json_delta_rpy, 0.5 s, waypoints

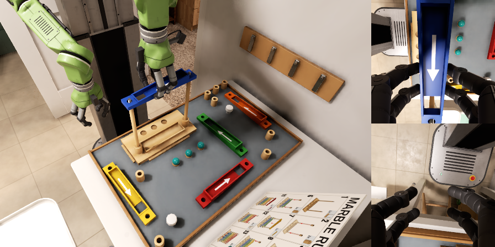R 134 -190 817, -9 -2 -100, -16 99 0, 44, tips 18 -30 147, 18 30 147, -18 30 147, -18 -30 147. L 339 -45 1024, 0 1 -100, 100 0 0, 31, tips 18 23 146, 18 -24 146, -18 -24 146, -18 23 146. Base. Camera 751 -304 1446, -48 44 -76, 62 78 6

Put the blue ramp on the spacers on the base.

{"right": {"position": {"x": 0.0, "y": 0.0, "z": 0.1}, "thumb": {"thumb_x": 0.0, "thumb_y": -0.4, "thumb_z": 0.3}, "index": {"index_x": 0.0, "index_y": 0.4, "index_z": 0.1}, "middle": {"middle_x": 0.0, "middle_y": 0.4, "middle_z": 0.1}, "ring": {"ring_x": 0.0, "ring_y": -0.4, "ring_z": 0.1}}, "left": {"position": {"x": -0.1, "y": 0.1, "z": -140.5}, "rotation": {"roll": -0.1, "pitch": -0.1, "yaw": 0.0}, "grip": 0.13, "thumb": {"thumb_x": 0.0, "thumb_y": -22.1, "thumb_z": -9.0}, "index": {"index_x": 0.0, "index_y": 32.0, "index_z": -14.0}, "middle": {"middle_x": 0.0, "middle_y": 31.0, "middle_z": -13.0}, "ring": {"ring_x": 0.0, "ring_y": -29.0, "ring_z": -13.0}}, "base": {"forward": 0.1, "left": 0.0, "turn_left": 0.0}}
